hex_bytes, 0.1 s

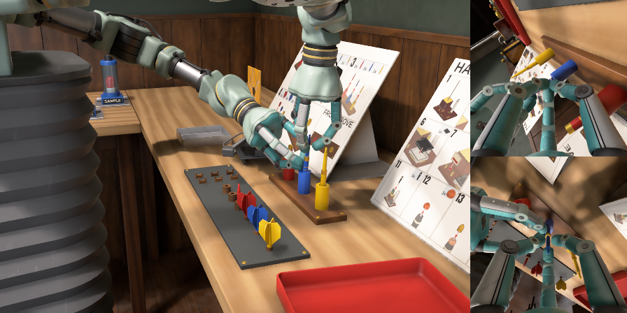R 135 269 861, -6 100 8, 46 10 -88, 13, tips 0 -14 147, 12 7 146, -13 7 147. L 121 309 880, 57 38 -73, -23 93 30, 0, tips 0 10 146, 8 -1 147, -5 -3 145. Base. Camera 1164, 0 32 95, 100 1 0

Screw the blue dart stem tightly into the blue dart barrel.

8008008007FF80053BE8C800800800800800800800800800800800800800800800FFF800800800800800800800800800800800800
